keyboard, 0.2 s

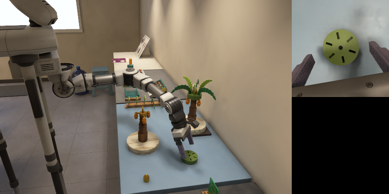R 199 615 767, 33 93 -17, -47 1 -88, 103. Base. Camera 674, 0 41 91, 100 0 0

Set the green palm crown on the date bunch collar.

> d1 f1
